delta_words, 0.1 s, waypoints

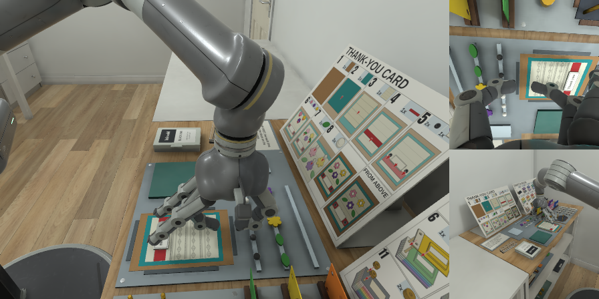R 12 398 326, -4 100 0, -100 -4 -7, 26, tips 0 -26 158, 30 123 158, 0 23 160, -30 121 161. Base. Camera 436, 1 57 82, 100 -2 0

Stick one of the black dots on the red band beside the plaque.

R right 46 down 7 near 1 tipaway 0 open 1t500500500i500501499m500500500r500504496 B501500500
